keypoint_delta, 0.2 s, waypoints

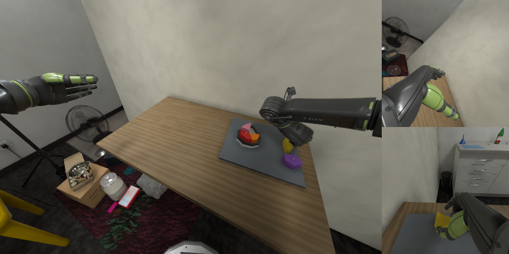R 432 378 390, 39 82 42, 73 1 -69, 33, tips 15 14 124, 15 80 126, 7 44 74, -10 40 66, -21 39 59. L -301 128 389, 78 9 62, 62 -23 -75, 96, tips 15 12 123, 21 -106 124, 4 -106 125, -13 -107 122, -28 -104 102. Base. Camera 456, -1 63 77, 100 1 0

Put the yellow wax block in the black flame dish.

R500505501498501501504500494t500500500i500500500m500500500r500500499l500500500 L499500501500501499500501499 B500500500
